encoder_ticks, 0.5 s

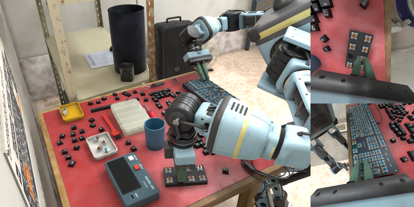R joints 115 18 -86 92 124 -75 101, 402 51 789, -58 45 -68, 57 82 5, 10. L joints 141 118 -100 115 86 -96 30, 270 602 780, 1 -1 -100, -54 84 -1, 10. Torso joints 260. Base. Camera 69 1089 1346, 41 -73 -54, -88 -48 -2
3351,2256,1066,3098,3460,1194,3200,10,3652,3387,913,3355,3023,958,2389,10,260,0,0,2048

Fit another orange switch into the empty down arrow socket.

3348,2254,1056,3096,3448,1197,3200,10,3651,3384,911,3351,3023,960,2388,0,259,0,0,2048
